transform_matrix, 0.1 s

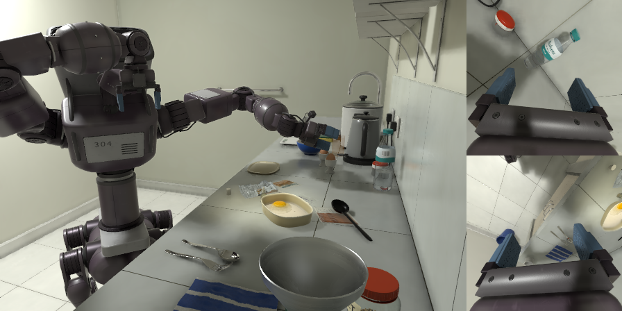R 453 72 351, 0 0 -100, 0 100 0, 94. L 493 762 181, 54 79 -30, 74 -26 62, 94. Camera 1452 -59 449, -89 38 -26, 40 92 -2
right matrix: -1.000 0.000 0.001 0.453 0.000 1.000 0.000 0.072 -0.001 0.000 -1.000 0.351; gripper: 0.094
left matrix: -0.408 0.739 0.535 0.493 0.556 -0.264 0.788 0.762 0.724 0.619 -0.304 0.181; gripper: 0.094

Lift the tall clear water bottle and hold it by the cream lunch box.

right matrix: -1.000 0.000 -0.001 0.454 0.000 1.000 0.000 0.071 0.001 0.000 -1.000 0.350
left matrix: -0.233 0.766 0.599 0.507 0.467 -0.452 0.760 0.789 0.853 0.457 -0.252 0.161
